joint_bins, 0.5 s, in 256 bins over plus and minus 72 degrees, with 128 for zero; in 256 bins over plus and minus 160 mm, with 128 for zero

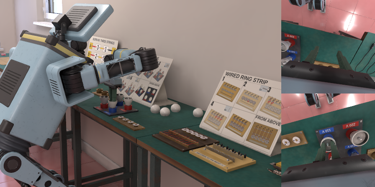R joints 136 21 -100 115 100 -80 96, 405 -38 75, -1 1 -100, 7 100 0, 17. L joints 122 63 -71 134 103 -103 69, 371 259 133, 0 0 -100, 7 100 0, 60. Torso joints 325. Base. Camera -689 -1739 603, 58 78 -24, 80 -60 1

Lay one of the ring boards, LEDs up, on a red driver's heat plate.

131 131 132 129 132 125 127 33 128 128 128 128 128 128 128 139 128 128 128 128
